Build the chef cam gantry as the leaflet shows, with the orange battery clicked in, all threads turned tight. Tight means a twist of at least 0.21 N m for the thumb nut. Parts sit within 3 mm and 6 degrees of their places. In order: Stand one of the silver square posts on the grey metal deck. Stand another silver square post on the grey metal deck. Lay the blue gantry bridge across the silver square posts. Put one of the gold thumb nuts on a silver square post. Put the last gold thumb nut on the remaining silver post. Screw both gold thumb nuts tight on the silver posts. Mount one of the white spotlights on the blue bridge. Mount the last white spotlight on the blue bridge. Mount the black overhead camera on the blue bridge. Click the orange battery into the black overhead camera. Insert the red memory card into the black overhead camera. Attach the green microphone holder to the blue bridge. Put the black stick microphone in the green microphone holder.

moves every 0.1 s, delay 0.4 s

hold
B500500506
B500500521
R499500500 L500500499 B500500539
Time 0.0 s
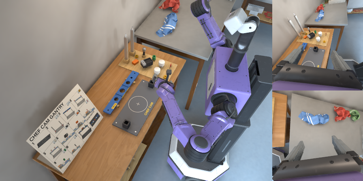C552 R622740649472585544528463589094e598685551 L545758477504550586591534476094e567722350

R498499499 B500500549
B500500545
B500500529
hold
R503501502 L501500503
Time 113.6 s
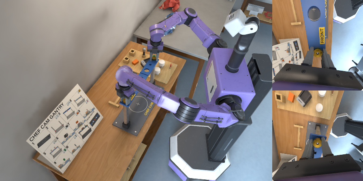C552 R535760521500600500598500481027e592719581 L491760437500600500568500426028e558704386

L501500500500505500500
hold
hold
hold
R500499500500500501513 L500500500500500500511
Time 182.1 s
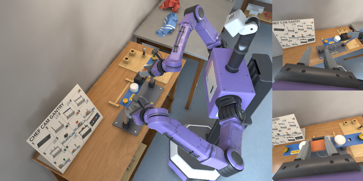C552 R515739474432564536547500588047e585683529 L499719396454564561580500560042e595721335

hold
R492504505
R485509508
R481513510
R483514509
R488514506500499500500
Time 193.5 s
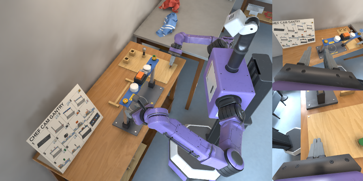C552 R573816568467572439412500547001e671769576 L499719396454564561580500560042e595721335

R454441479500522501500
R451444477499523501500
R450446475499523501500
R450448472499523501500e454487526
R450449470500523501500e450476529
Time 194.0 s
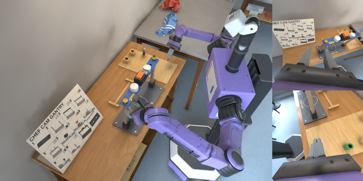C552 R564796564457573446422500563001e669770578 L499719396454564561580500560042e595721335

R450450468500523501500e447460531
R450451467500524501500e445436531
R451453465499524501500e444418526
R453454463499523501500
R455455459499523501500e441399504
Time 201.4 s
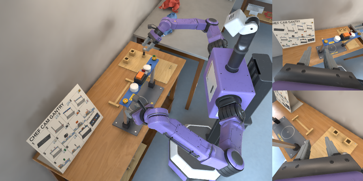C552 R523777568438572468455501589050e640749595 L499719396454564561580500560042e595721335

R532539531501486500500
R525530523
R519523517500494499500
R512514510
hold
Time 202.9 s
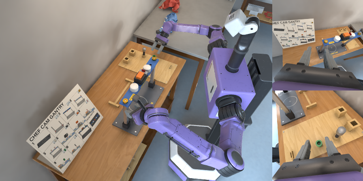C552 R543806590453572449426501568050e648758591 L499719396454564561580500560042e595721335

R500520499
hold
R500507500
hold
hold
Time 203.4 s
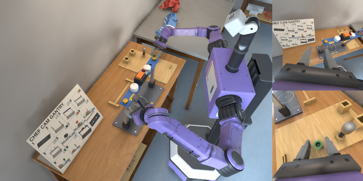C552 R541817588452572449427500568050e646759591 L499719396454564561580500560042e595721335

hold
R500500500500500500460
R500500500500500500460
R500500500500500500460
hold
hold
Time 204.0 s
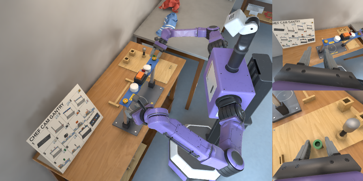C552 R541819588452572449427500568050e645760591 L499719396454564561580500560042e595721335

hold
R500488500
R500474499
R499456496
R500443492
R499435486
R499432481
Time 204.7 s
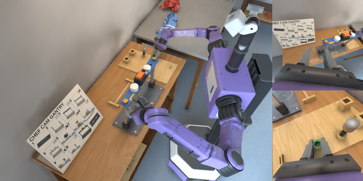C552 R541819588452572449427500568026e645760591 L499719396454564561580500560042e595721335

R498432475
R498432471
R497434466
R497436463
R497439459
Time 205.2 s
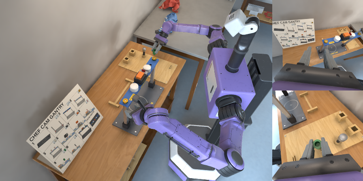C552 R541797584452572450427500569026e649757591 L499719396454564561580500560042e595721335

R496441456
R496444452
R496447449
R496451444
R495455441
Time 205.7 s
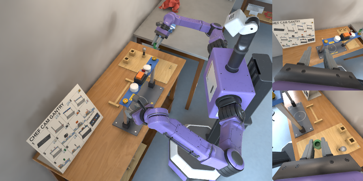C552 R540774573452572450427500569026e647755592 L499719396454564561580500560042e595721335

R495461437
R495467435
R495475432
R495482432
R495491437
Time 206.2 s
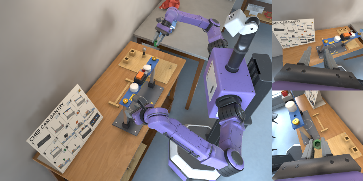C552 R538754553452572450427500569026e640747595 L499719396454564561580500560042e595721335

R495498444
R496503457
R497505468
R499505481
hold
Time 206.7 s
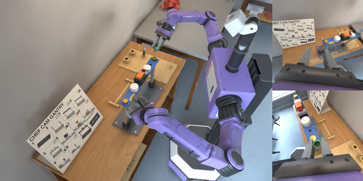C552 R536745529452572450427500569026e630733596 L499719396454564561580500560042e595721335

hold
hold
hold
hold
hold
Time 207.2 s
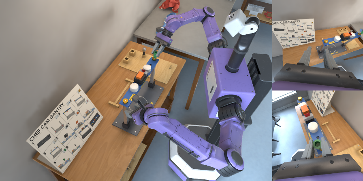C552 R535746516452572449427500568026e625726595 L499719396454564561580500560042e595721335

R492503492
R485506484
R479510477
R478512476
R483513481500500500500
R490513489
R495513496
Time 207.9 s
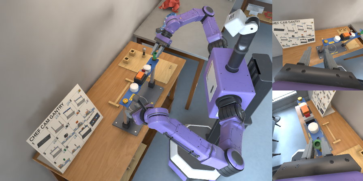C552 R533747514452572449427500568026e623723594 L499719396454564561580500560042e595721335

R499513499
R500515500
R500515500
R500512500
hold
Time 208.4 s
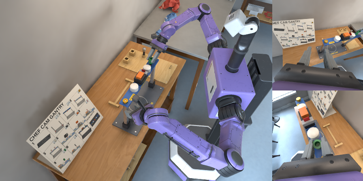C552 R527751508453572449427500568026e616718591 L499719396454564561580500560042e595721335

hold
hold
R501501500500500499513
hold
hold
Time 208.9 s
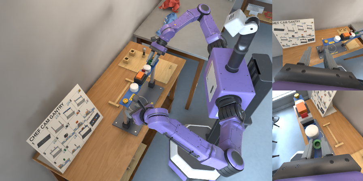C552 R527756508452572449427500568026e616719592 L499719396454564561580500560042e595721335

hold
R500498500
R500487500
R499475502500501500500
R499464511500505501500
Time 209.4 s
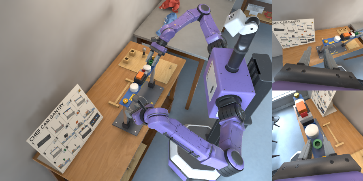C552 R527757508453572449427500568039e616719592 L499719396454564561580500560042e595721335

R498460523500510501504
R498466541499516501500
R497476556499521501500
R497491568499524501500
R497503573499526501505
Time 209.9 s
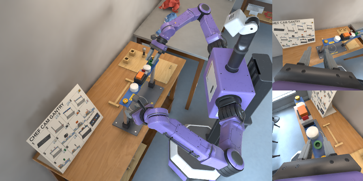C552 R527750509452572450429500570039e617718592 L499719396454564561580500560042e595721335

R497514574500527501500
R497522573500527501500
R497529571500528501500
R498534570500528501500
R498539568500528501500
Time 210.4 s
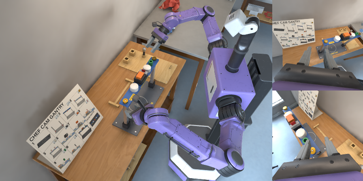C552 R526743528440571462447500585048e626725595 L499719396454564561580500560042e595721335

R499542567501528501503
R499545564501528501500
R500548562501528501500
R500550560501528501500
R501552559501528501500
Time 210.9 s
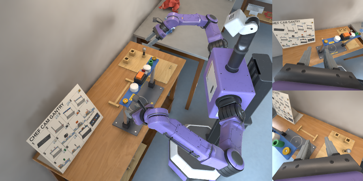C552 R525753555430569485480501598048e636742596 L499719396454564561580500560042e595721335

R501553557501527502500
R502553554501526502500
R502551549501523501500
R502547542501520501500
R501539533501514500500
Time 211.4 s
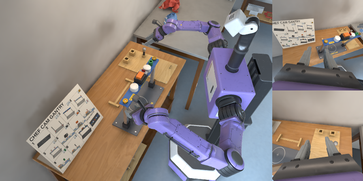C552 R525772580428568513519501598051e644753593 L499719396454564561580500560042e595721335

R501530523501509500500
R501518514
hold
hold
hold
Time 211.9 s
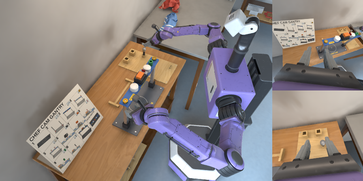C552 R525789596433567532543501590051e644754593 L499719396454564561580500560042e595721335

hold
R496508502
R492516504
R488525505
R487530505
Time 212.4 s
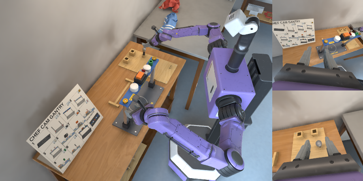C552 R525793600435567535547500588051e644754593 L499719396454564561580500560042e595721335

R491530504
R495528503
R499524501
R500519501
R500513500
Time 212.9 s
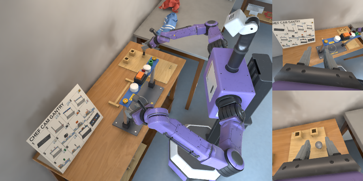C552 R522800601435567535547500588051e641751594 L499719396454564561580500560042e595721335

hold
hold
hold
hold
R500500500500500500460
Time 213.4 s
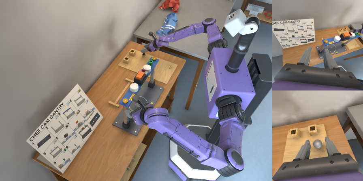C552 R521808602435567535547500588051e637747595 L499719396454564561580500560042e595721335

R500500500500500500460
R500500500500500500461
hold
hold
hold
R500488500
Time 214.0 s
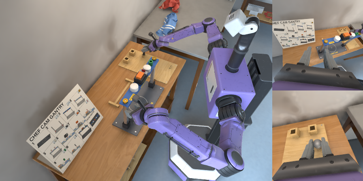C552 R521809602435567535547500588026e636746595 L499719396454564561580500560042e595721335

R500475499
R500457498
R501443497
R502433493
R503428489
R504427482
R505427476
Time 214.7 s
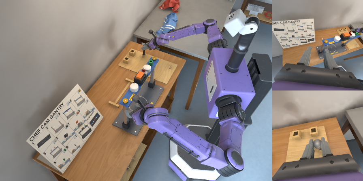C552 R521801601435567535547500588026e638749595 L499719396454564561580500560042e595721335

R506430468
R506432462
R508437455
R509441450
R510446445
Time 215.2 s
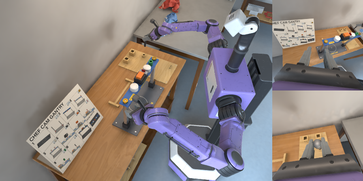C552 R522775596434567535547500588026e640749595 L499719396454564561580500560042e595721335

R511451441
R511456437
R512460434
R512465432
R513469430
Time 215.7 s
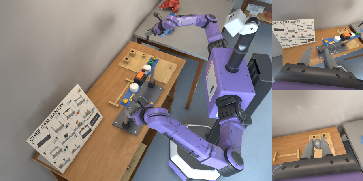C552 R525752579434567535547500588026e634740596 L499719396454564561580500560042e595721335

R514473428
R514476427
R514479426
R513483425
R513486425
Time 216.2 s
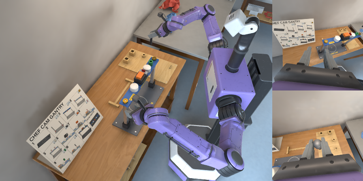C552 R530737554434567535547500588026e625720594 L499719396454564561580500560042e595721335

R513489426
R512492431
R511495439
R509497452
R506498465
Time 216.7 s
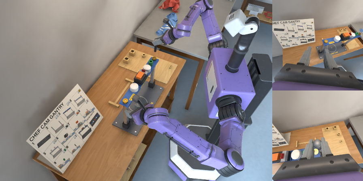C552 R535730526435567535547500588026e613699582 L499719396454564561580500560042e595721335

R504499479
hold
hold
hold
hold
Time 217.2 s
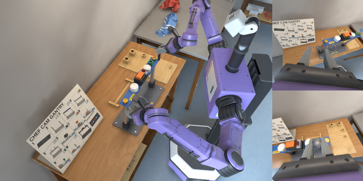C552 R538728506435567535547500588026e603687566 L499719395454564561580500560042e595721335

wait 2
R490502505
R480504511
R470507516
R467510518
R472512515
R480512511500500501500
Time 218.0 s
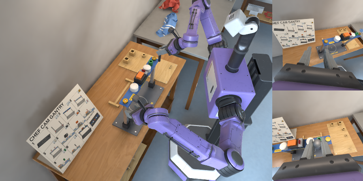C552 R538728504434567535547500588026e602686564 L499719396454564561580500560042e595721335

R490512506
R495512503
R499515501
R500518500
R500520500
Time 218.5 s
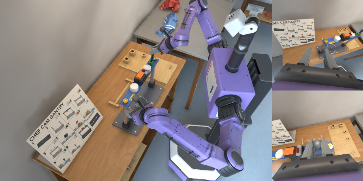C552 R528732510435567535547500588026e599690567 L499719396454564561580500560042e595721335

R500519500
R501514500
hold
hold
hold
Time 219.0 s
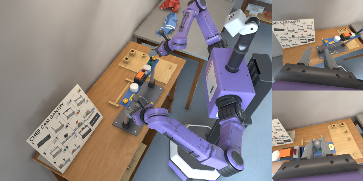C552 R527737511434567535547500588026e597692568 L499719396454564561580500560042e595721335

hold
R500501500500500500513
hold
hold
hold
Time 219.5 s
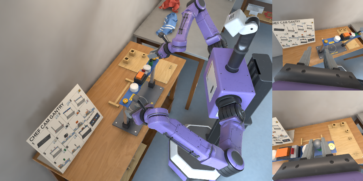C552 R527741511434567535547500588026e596693568 L499719396454564561580500560042e595721335

R500493500
R500481500
R505469499
R514461498
R529460495500500500520
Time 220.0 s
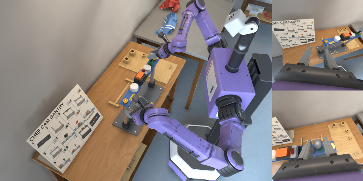C552 R527741511434567535547500588039e596693568 L499719396454564561580500560042e595721335

R546463492
R557470491500500500503
R560477491
R553484492e520493502
R542489494e510498502
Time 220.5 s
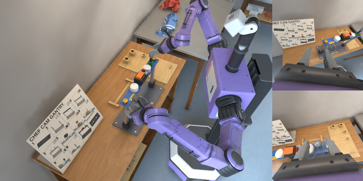C552 R531729510434567535547500588059e601689568 L499719396454564561580500560042e595721335

R528494496e502501502
R516497498
R507499499
hold
hold
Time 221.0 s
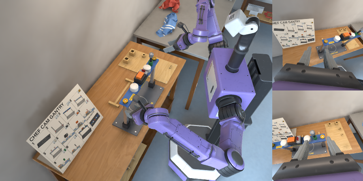C552 R552721506434566534547501589060e610686569 L499719396454564561580500560042e595721335

hold
hold
hold
hold
hold
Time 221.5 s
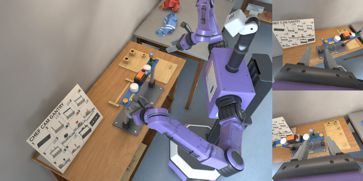C552 R554721506434567535547500588060e609686569 L499719396454564561580500560042e595721335

hold
hold
hold
hold
hold
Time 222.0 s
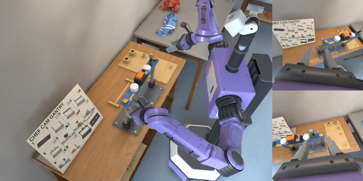C552 R554721506434567535547500588060e609686569 L499719396454564561580500560042e595721335

done
